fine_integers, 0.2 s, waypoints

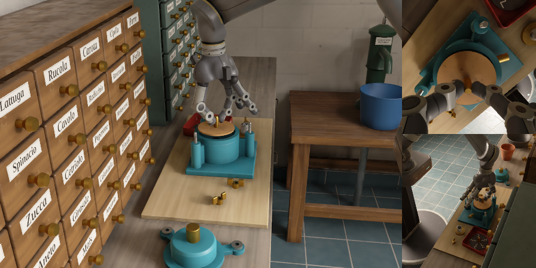R 621 -47 985, -3 -3 -100, -71 -71 5, 7, tips 0 -18 175, 30 100 175, 0 13 178, -30 105 173. Camera 394 1028 1453, 22 -88 -43, -97 -24 -2
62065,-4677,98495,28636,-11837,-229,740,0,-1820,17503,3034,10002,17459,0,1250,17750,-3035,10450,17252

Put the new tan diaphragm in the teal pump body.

62032,-4694,97880,28625,-11834,-218,0,0,-62,16744,3034,9989,17468,0,-1604,16291,-3034,10879,16930
